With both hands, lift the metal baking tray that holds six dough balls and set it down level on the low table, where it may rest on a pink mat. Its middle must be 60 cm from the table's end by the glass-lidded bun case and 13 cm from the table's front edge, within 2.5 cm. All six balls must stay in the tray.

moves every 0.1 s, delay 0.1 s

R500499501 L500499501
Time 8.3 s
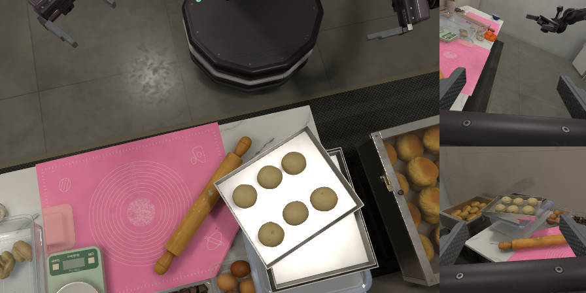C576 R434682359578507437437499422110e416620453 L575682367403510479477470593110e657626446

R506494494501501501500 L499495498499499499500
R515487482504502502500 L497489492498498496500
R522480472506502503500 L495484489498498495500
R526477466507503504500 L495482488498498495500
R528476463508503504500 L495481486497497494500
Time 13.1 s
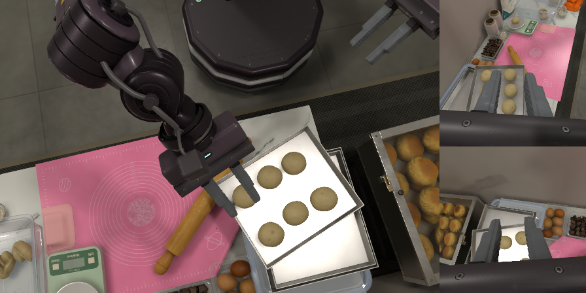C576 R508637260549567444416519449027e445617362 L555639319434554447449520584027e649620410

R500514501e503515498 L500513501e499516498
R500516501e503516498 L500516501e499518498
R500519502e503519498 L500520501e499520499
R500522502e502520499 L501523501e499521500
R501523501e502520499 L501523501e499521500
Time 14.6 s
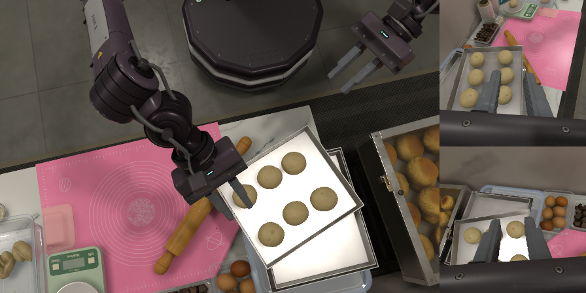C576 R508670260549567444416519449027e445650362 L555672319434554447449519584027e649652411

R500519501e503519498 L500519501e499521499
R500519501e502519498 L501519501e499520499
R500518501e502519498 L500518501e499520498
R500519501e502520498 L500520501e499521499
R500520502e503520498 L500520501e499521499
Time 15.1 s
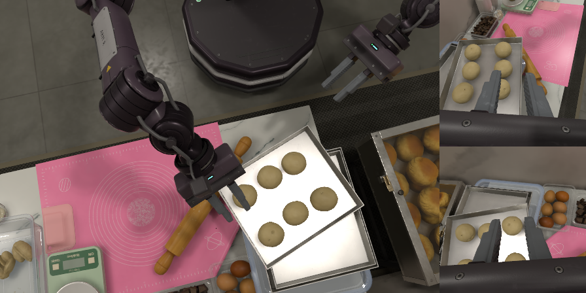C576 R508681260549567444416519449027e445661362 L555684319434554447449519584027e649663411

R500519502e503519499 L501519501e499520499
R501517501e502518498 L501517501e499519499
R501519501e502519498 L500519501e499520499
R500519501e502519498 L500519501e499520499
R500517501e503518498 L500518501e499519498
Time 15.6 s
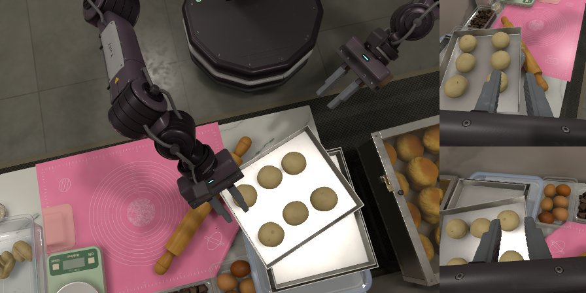C576 R508692260549567444416519449027e445672362 L555695319434554447449519584027e649674411

R500518501e503519498 L500518501e499520499
R501519501e502519499 L500519501e499520499
R500518501e502518498 L500518501e499519499
R500516501e502518498 L501517501e499519499
R500518502e502519499 L501518501e499520499
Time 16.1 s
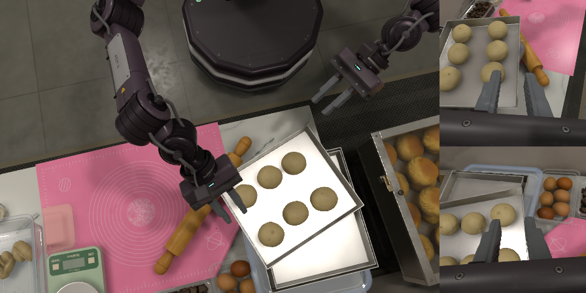C576 R508703260549567444416519449027e445682362 L555705319434554447449519584027e649685411

R501518502e502519499 L500519501e499519499
R500518501e502518498 L500518501e499519499
R500518501e502518498 L500518501e499519499
R500518501e502518498 L500518501e499519499
R500517501e502518498 L500517500e499519499
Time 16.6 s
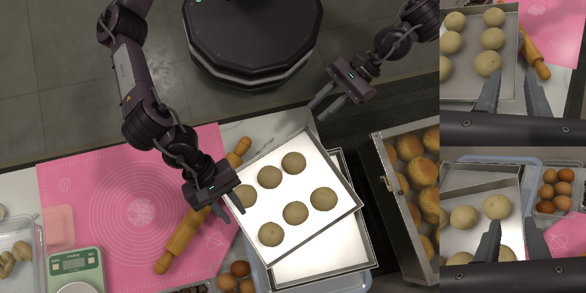C576 R508713260549567444416519449027e445693362 L555716319434554447449519584027e649695411

R500516501e503518498 L501516500e499519498
R500514501e503517497 L500514501e500518498
R501511501e503514497 L500511501e500515498
R500507501e503509498 L500508501e499510498
R500502501e502504498 Le499505499
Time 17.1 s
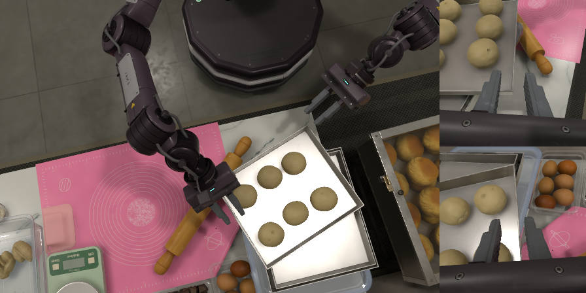C576 R508721260549567444416519449027e446701361 L555723319434554447449519584027e649704410

L500501501
hold
hold
R503507497 L496507496
R507515493501500500500 L490513492
R509520491 L487517490501500501500
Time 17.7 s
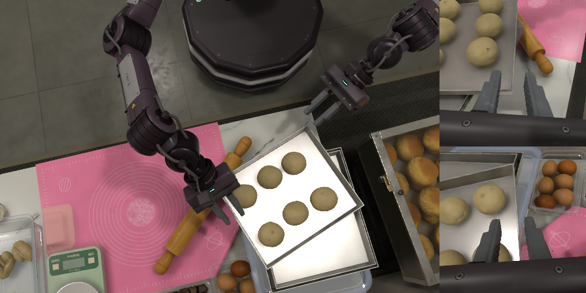C576 R509723259549567444416519449027e447702361 L554725318434554447449520584027e647705408

R509519490 L487518490
R509518491 L488516491
R508516493 L490514493
R506512494 L492511495
R505509496 L494508496
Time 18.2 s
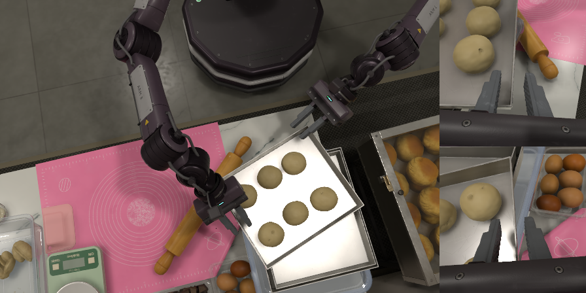C576 R513733253549568445416519449027e453703359 L547734313434554448449518584027e642709404

R503504499 L496504498
hold
R500499501
R500499501500500499473 L501500501499500500473
hold
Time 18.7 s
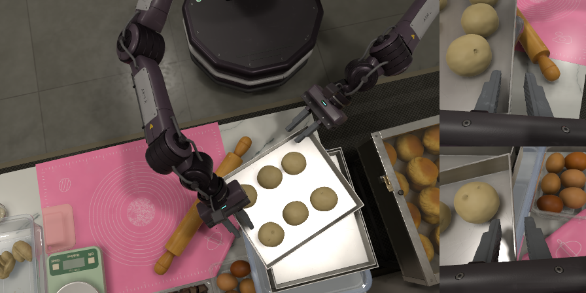C576 R514735252549567445416519449027e453704359 L545736312434553448449519584027e641710404

hold
hold
hold
hold
hold
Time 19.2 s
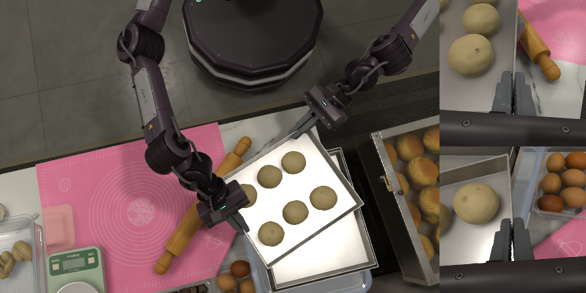C576 R514736252550567445416520449003e453704359 L546736312434553447449519584003e641710404

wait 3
L499499501
hold
hold
R497492502500501500500 L497492501
R491485503500502500500 L493486502500501499500
R483481505499503499500 L487483503499502499500
R475482508499504499500 L481485505499504500500
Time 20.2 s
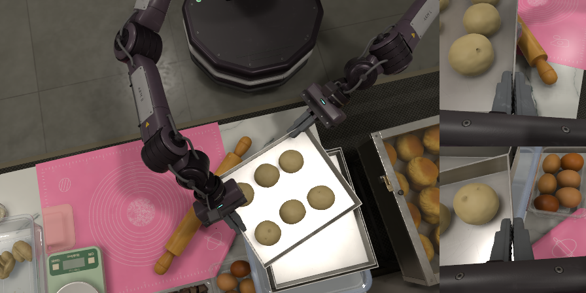C576 R510731254548567444415519450003e450703360 L542732312433553449450518585003e640709401

R467486511500505499500 L475487505499505500500
R461488512500505499500 L470489506499505500500
R457491513500505499500 L467491507499506500500
R455491514500506499500 L465492507499506500500
R453493515500507500500 L465493507499507500500
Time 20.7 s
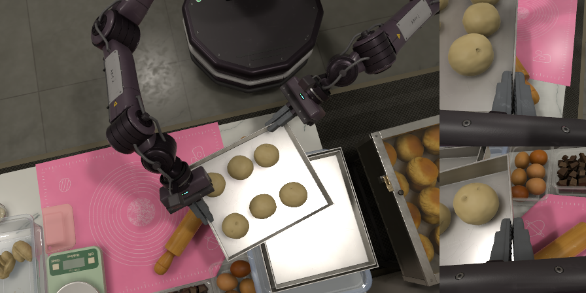C576 R487727260543567440411519458003e435702369 L525727315428554455458518589003e631707393

R453494515500507500500e477501521 L464495506499507500500
R453495515500506499500e478500522 L464496506499507500500
R454496515500506499500 L464497506499506500500
R454496515499506499500 L464497506498506500500
R453497515499507499500 L463497506498507500500
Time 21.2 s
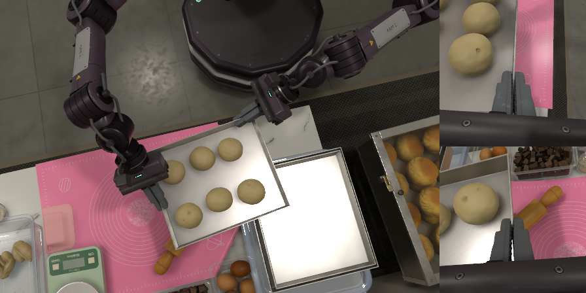C576 R461725268535567435407519469003e422700382 L505726318424554464469519593003e618706385

R453497516500507500500 L463497506499507500500
R453497516500507500500 L463498506499506501500
R453498516500507499500 L463498505499506501500
R453499515500507499500 L463498505499507500500
R458498514500506499500 L467498505498506500500
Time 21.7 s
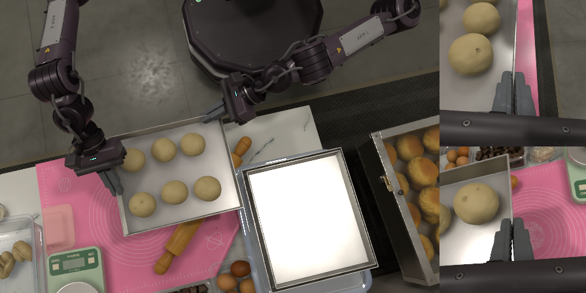C576 R434725276527567431404519481003e411690397 L484726321420554474481518596003e602702379

R464497512499506500500e489452521 L471498505498505500500
R466498512499505500500e494438518 L473498505499505501500
R463497514499505500500 L470498505499505501500
R459497516499506500500 L468498504498506501500
R464499514500506499500 L471499504498506500500
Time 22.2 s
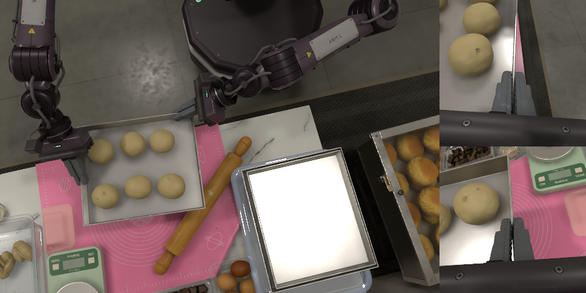C576 R414725283521567429402519489003e408664408 L467726323418554481490518598003e587698376

R470499511500505499500 L476499503499505500500
R477498509500504500500 L481498503499503500500
R484498507 L486499503498502500500
R492497504 L493499502498502500500
R498498502
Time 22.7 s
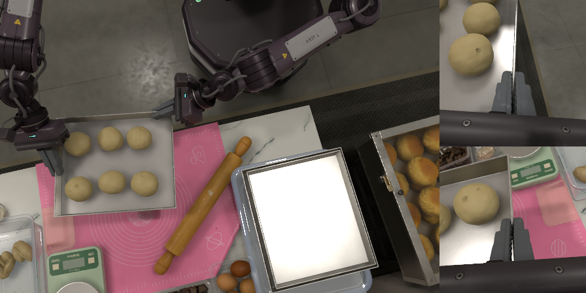C576 R402726287517567428402519495003e408660410 L458726324417554486495519598003e578695376

R501498502500501499500
hold
hold
R501498501 Le495503501
R501502501e500508498 L500502501e495507501
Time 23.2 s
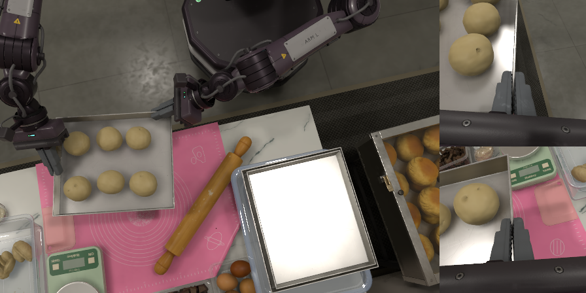C576 R402726287517567428402519495003e408660411 L458726323417554486495519598003e578695376

R501508501e500513498 L500509502e497510501
R501513501e499519498 L501514501e498514500
R501518501e499523498 L501519501e497519500
R501523501e499526498 L500524502e497522501
R501522501e499525498 L500523502e498521501
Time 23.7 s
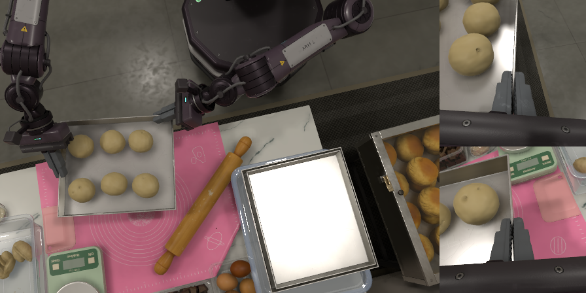C576 R402736287517567428402519495003e408670410 L458737323417554486495519598003e577705377

R501518501e500523498 L500519501e497519500
R501516502e500523499 L501517501e497518500
R501517502e499524499 L501518502e498519500
R501517501e499523498 L500518502e498519500
R501518501e500523498 L500519501e497519500
